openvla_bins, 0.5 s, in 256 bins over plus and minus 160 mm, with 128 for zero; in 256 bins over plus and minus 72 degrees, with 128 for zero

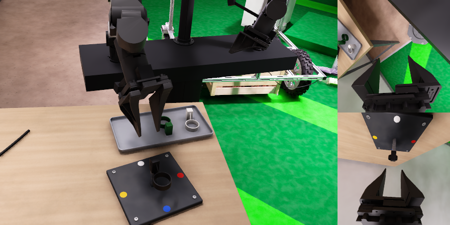R -45 36 698, 30 94 -13, 89 -23 39, 40. L 220 -215 1094, -44 80 40, 34 -26 90, 75. Camera 597, 7 -79 -61

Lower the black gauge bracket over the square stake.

done
